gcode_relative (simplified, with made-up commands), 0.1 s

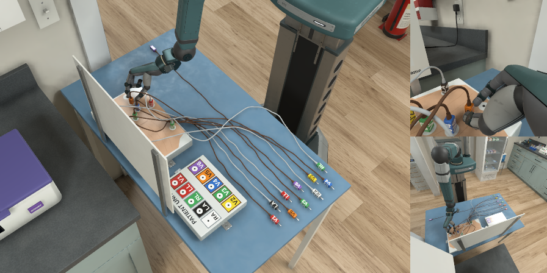R 606 -288 62, 68 15 -72, 32 -94 11, 7, tips 19 32 123, 16 64 125, 6 45 63. Base. Camera 1148 493 1199, -42 -36 -83, -65 76 1

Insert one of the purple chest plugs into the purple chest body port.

G91 G1 X-11.4 Y3.7 Z19.4 A0.0 B0.1 C-0.8 S7.6
M100 (thumb) -1.0 -0.8 1.0
M100 (middle) 0.0 -1.0 3.0
